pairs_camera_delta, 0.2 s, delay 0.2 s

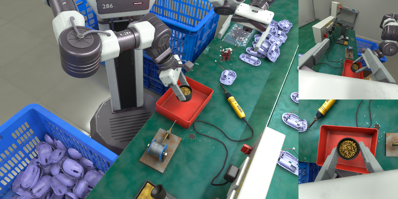R 132 -26 877, 49 67 55, -29 73 -62, 57. L 274 -182 715, -54 75 -38, -84 -43 34, 104. Camera 742, 1 -64 -77

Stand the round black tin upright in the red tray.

R: position x=+0 y=+3 z=+5 rotation rx=+0.0 ry=+0.0 rz=-0.1 grip=-11 | L: position x=+0 y=+0 z=+0 rotation rx=-0.1 ry=+0.0 rz=+0.0
